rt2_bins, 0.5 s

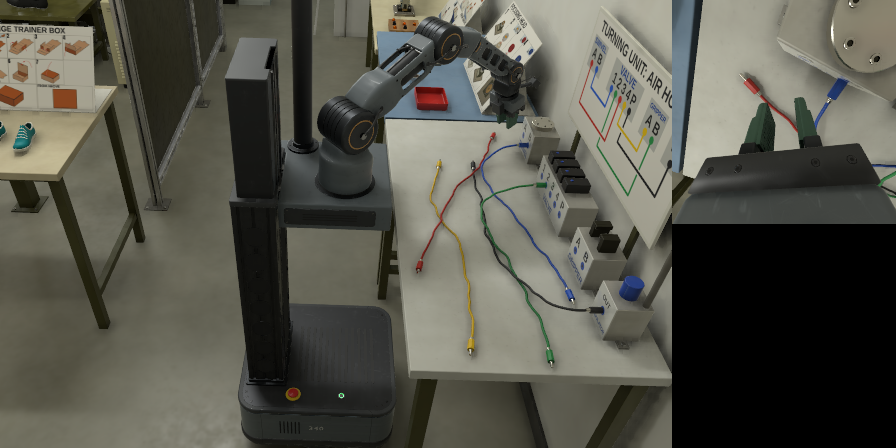R 566 379 954, 24 17 -95, 58 -81 0, 28. Base. Camera 38 -1249 1843, 0 77 -63, 100 2 3

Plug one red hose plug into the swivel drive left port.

0 114 153 124 123 135 201 180 128 128 128
